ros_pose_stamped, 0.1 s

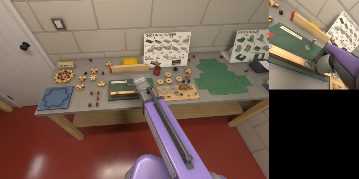R 561 360 92, -7 0 -100, 97 22 -7, 0, tips 15 43 122, 17 55 121, 7 33 72, -8 28 64, -17 31 56. Base. Camera 26 197 829, 57 20 -80, 33 -94 0
pose: {position: {x: 0.5607, y: 0.3604, z: 0.0921}, orientation: {x: -0.625, y: -0.780, z: 0.023, w: 0.028}}
gripper: {position: 0.0000}
thumb: {thumb_x: 0.0145, thumb_y: 0.0430, thumb_z: 0.1221}
index: {index_x: 0.0172, index_y: 0.0551, index_z: 0.1208}
middle: {middle_x: 0.0068, middle_y: 0.0331, middle_z: 0.0717}
ring: {ring_x: -0.0081, ring_y: 0.0285, ring_z: 0.0644}
little: {little_x: -0.0169, little_y: 0.0312, little_z: 0.0561}
base: {forward: 0.0000, left: 0.0000, turn_left: 0.000}

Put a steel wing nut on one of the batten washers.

pose: {position: {x: 0.5540, y: 0.3606, z: 0.0911}, orientation: {x: -0.802, y: -0.597, z: 0.018, w: 0.030}}
thumb: {thumb_x: 0.0206, thumb_y: 0.0640, thumb_z: 0.1111}
index: {index_x: 0.0201, index_y: 0.0360, index_z: 0.1128}
middle: {middle_x: 0.0069, middle_y: 0.0324, middle_z: 0.0706}
ring: {ring_x: -0.0082, ring_y: 0.0285, ring_z: 0.0628}
little: {little_x: -0.0164, little_y: 0.0313, little_z: 0.0569}
base: {forward: 0.0001, left: -0.0001, turn_left: 0.000}
